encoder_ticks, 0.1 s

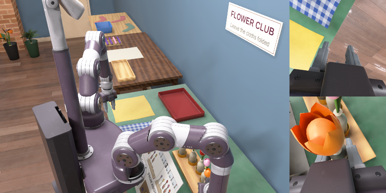R joints 44 54 24 101 -101 -47 2, 391 -286 87, 41 60 -68, 83 -56 0, 37. L joints 50 24 22 119 -1 14 -139, 256 423 169, 0 0 -100, -100 -2 0, 40. Torso joints 795. Base. Camera -241 -807 1074, 44 72 -53, 84 -54 -3
2551,2667,2316,3193,895,1511,2067,37,2619,2326,2301,3405,2041,2209,470,40,795,0,0,2048

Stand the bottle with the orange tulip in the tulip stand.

2552,2688,2321,3174,904,1514,2055,24,2619,2326,2301,3404,2041,2209,471,40,795,0,0,2048
